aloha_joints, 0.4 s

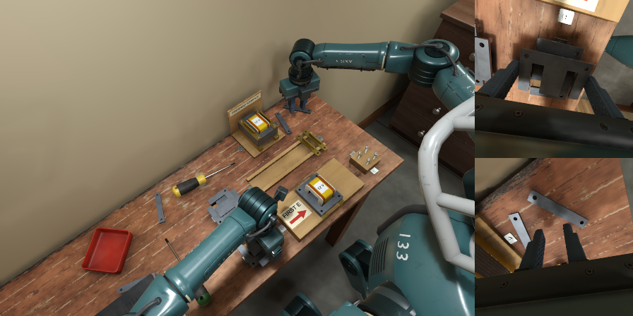R joints 91 28 -101 61 -84 82 -130, 593 -216 37, -1 1 -100, -31 -95 0, 28. L joints 90 49 -98 130 -95 84 -9, 332 160 42, -1 0 -100, -100 0 1, 95. Torso joints 291. Base. Camera 143 298 787, 47 -28 -84, -61 -78 -9
[1.579, 0.860, -1.718, 2.268, -1.649, 1.459, -0.160, 0.87, 1.590, 0.493, -1.758, 1.064, -1.458, 1.427, -2.271, 0.26, 0.291, 0.000, 0.000, 0.000]

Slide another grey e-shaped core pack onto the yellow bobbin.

[1.662, 0.573, -1.629, 2.170, -1.504, 1.519, 0.020, 0.79, 1.590, 0.493, -1.758, 1.064, -1.458, 1.427, -2.271, 0.26, 0.291, 0.000, 0.000, 0.000]
